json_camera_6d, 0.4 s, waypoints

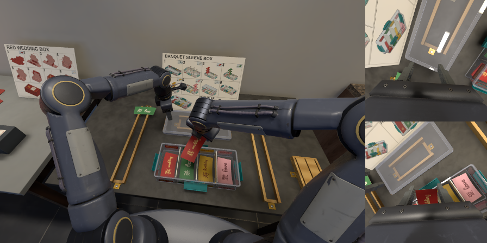R 77 50 646, 8 33 94, 80 55 -26, 58. L -67 -45 783, 9 55 83, 18 81 -56, 62. Base. Camera 654, 0 -65 -76
{"right": {"position": [0.077, 0.050, 0.646], "rotation": [0.600, -0.771, 0.213, 0.796, 0.547, -0.260], "gripper": 0.058}, "left": {"position": [-0.067, -0.045, 0.783], "rotation": [0.979, -0.201, 0.025, 0.181, 0.810, -0.558], "gripper": 0.062}, "base": [0.000, 0.000, 0.000]}

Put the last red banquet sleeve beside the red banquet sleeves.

{"right": {"position": [-0.042, 0.073, 0.626], "rotation": [0.258, -0.943, 0.209, 0.966, 0.250, -0.063], "gripper": 0.052}, "left": {"position": [-0.150, -0.085, 0.847], "rotation": [0.983, 0.135, -0.122, -0.182, 0.750, -0.636], "gripper": 0.062}, "base": [0.000, 0.000, 0.000]}
